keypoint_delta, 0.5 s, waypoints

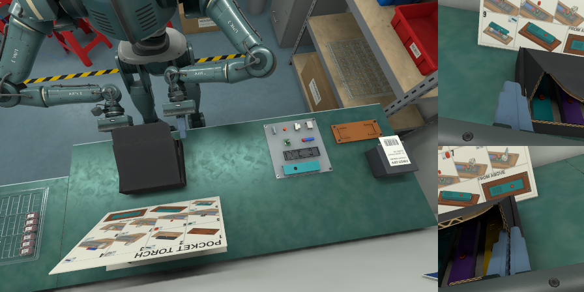R -375 722 260, 13 36 -92, -99 3 -13, 2. L -138 699 308, 11 48 -87, -99 5 -9, 0. Base. Camera 819, -1 94 35, 100 1 0

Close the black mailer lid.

R500500500494500499503500500 L512424446484569558486553537 B500500500
